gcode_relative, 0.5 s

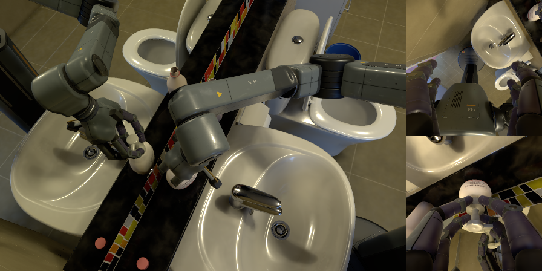R 612 -477 130, 14 -31 -94, 93 38 1, 9, tips 23 -11 176, 22 18 178, -22 20 176, -22 -16 176. L 364 -49 524, 0 0 -100, 0 -100 0, 151, tips 22 88 176, 22 -88 176, -22 -88 176, -22 88 176. Camera 647 -156 856, -14 -46 -88, -93 37 -4

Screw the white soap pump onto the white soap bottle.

T1 G91 G1 X0.0 Y0.0 Z0.0 A0.0 B0.0 C0.0 S0.0
